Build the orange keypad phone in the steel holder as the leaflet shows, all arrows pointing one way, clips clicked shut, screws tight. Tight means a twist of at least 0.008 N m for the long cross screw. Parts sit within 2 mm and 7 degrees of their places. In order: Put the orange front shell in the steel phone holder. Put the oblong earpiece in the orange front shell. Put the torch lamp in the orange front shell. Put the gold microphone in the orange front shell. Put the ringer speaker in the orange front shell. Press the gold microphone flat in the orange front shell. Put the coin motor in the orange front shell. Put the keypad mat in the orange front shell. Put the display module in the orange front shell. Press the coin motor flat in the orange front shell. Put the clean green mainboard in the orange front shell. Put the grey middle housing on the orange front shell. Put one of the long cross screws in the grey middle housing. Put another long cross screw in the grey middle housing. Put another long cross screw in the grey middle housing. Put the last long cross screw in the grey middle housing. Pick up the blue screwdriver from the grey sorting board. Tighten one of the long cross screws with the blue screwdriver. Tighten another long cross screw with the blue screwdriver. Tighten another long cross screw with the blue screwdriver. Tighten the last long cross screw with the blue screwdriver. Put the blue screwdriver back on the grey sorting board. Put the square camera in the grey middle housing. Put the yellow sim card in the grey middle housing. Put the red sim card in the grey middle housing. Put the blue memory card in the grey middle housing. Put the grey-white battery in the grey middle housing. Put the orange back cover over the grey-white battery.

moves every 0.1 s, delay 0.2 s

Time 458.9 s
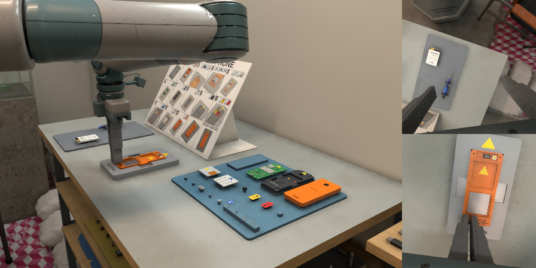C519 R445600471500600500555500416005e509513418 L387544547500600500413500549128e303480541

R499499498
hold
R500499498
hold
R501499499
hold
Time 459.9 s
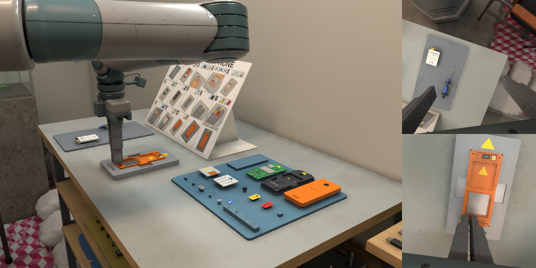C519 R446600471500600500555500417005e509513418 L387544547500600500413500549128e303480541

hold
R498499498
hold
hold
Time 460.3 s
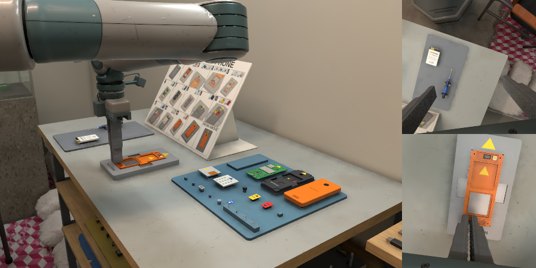C519 R445600471500600500555500416005e509513418 L387544547500600500413500549128e303480541

hold
R499499498
hold
R500499498
hold
R501500499
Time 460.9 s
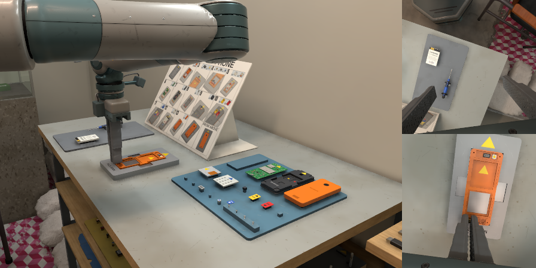C519 R445600470500600500555500417005e509513418 L387544547500600500413500549128e303480541

hold
R501499500
hold
R500499501
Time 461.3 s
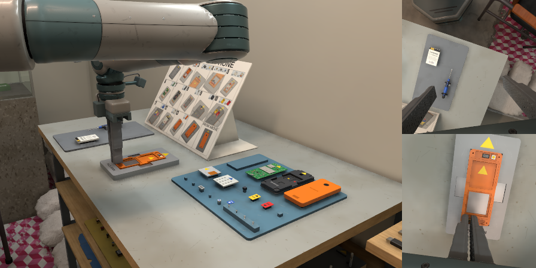C519 R446600470500600500555500417005e510513418 L387544547500600500413500549128e303480541

hold
R499499501
R499499501
hold
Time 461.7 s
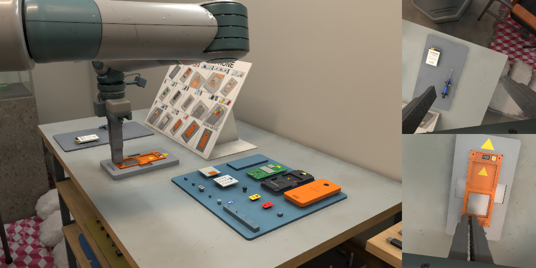C519 R446600471500600500555500417005e509513418 L387544547500600500413500549128e303480541

R498499500
hold
R497499499
hold
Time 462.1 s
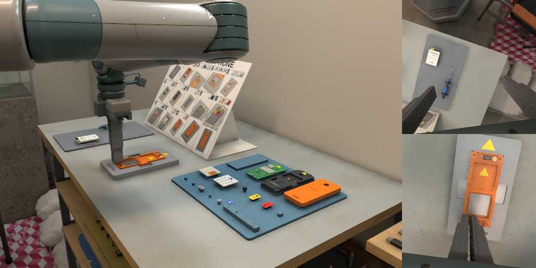C519 R446600471500600500555500416005e509513418 L387544547500600500413500549128e303480541

R498499498
hold
R499500498
R499500498
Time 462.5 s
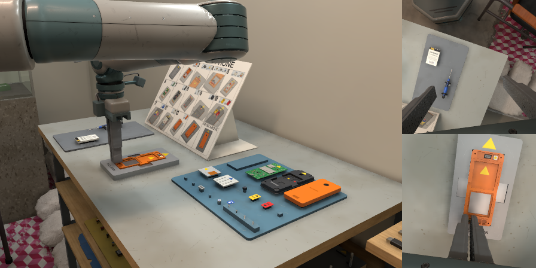C519 R445600471500600500555500417005e509513419 L387544547500600500413500549128e303480541

hold
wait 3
R499499500500500500510
R499499500500500500507
R499498500
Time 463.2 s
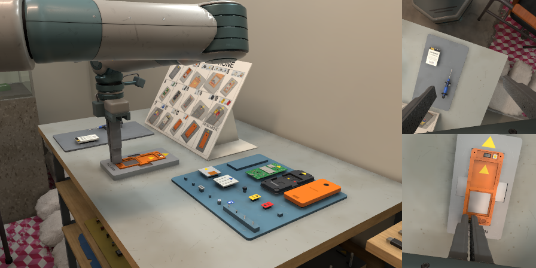C519 R445600470500600500555500417007e509513419 L387544547500600500413500549128e303480541

R500492499
R500486499e501490500
R503482501e500486499
R506483503
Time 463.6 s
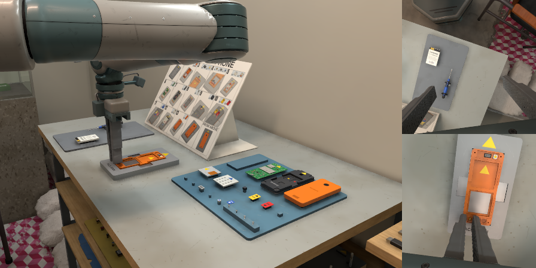C519 R445599471500600500555500416012e509512418 L387544547500600500413500549128e303480541

R506488503
hold
hold
hold
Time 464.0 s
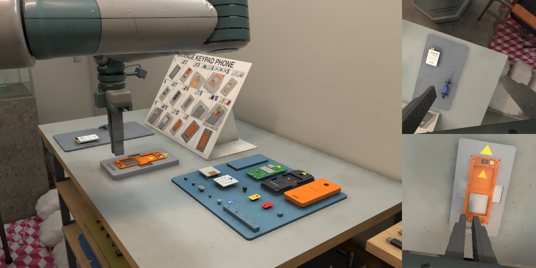C519 R447594472500600500555500417012e510509418 L387543547500600500413500549128e303480541

hold
R502500502500486500500
R505501503500472500503
R507502504500461500500
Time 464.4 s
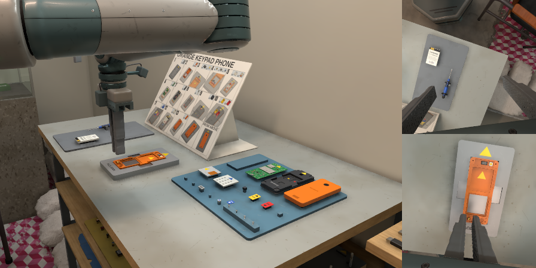C519 R447594472500600500558500419012e510508417 L387544547500600500413500549128e303480541

R507502504500457500503
R507501504500456500500e500496500
R507501504501456500504
R506500504501456500500
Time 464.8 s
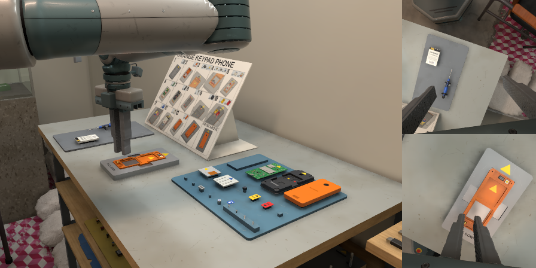C519 R449595473500600500587500450018e510509417 L387544547500600500413500549128e303480541

R506501503500456499500
R506501503500456499500
R506501503500457499500
R507501504500458500500e500498500
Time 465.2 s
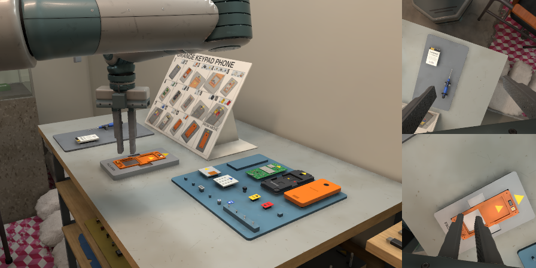C519 R452595475500600500600500508022e510508416 L387543547500600500413500549128e303480541

R507502504500461500503e501497499
R505501503500473500500
hold
R500499500
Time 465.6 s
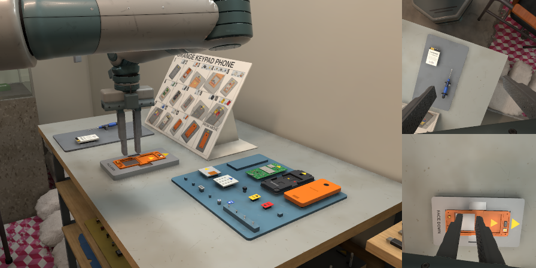C519 R455596476500600500587500549025e510507416 L387543547500600500413500549128e303480541

hold
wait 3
R491500494
R483500489
R476501484500499500500
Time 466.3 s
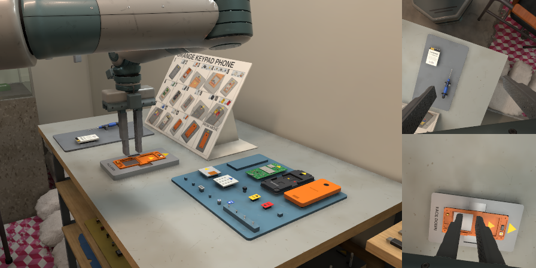C519 R455596477500600500584500555025e510507416 L387544547500600500413500549128e303480541

R475502484
R478505486
R484507490
R491508494
